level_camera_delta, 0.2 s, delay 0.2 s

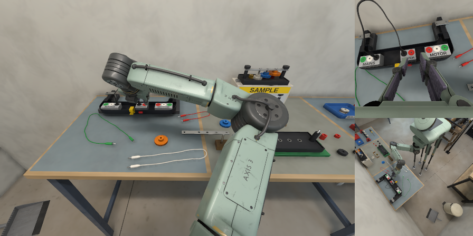R -151 314 539, 0 73 69, 99 11 -12, 29. Base. Head 0 38. Camera 441, 0 61 79, 100 0 0

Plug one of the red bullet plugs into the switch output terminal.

R592502506445548531512
